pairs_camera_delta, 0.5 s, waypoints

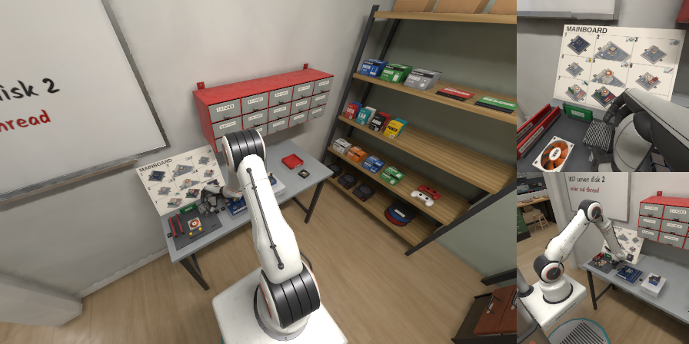R -314 202 1007, -45 79 41, -53 -61 60, 37, tips 21 26 166, 21 107 167, 9 62 106, -14 57 94, -30 55 85. Base. Camera 880, 0 -72 -70

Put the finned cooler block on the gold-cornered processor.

position x=-5 y=+14 z=+8 rotation rx=+0.1 ry=+0.1 rz=+0.1 thumb thumb_x=+0 thumb_y=+0 thumb_z=+0 index index_x=+0 index_y=+0 index_z=+0 middle middle_x=+0 middle_y=+0 middle_z=+0 ring ring_x=+0 ring_y=+0 ring_z=+0 little little_x=+0 little_y=+0 little_z=+0 | base forward=+0 left=+0 turn_left=+0.0
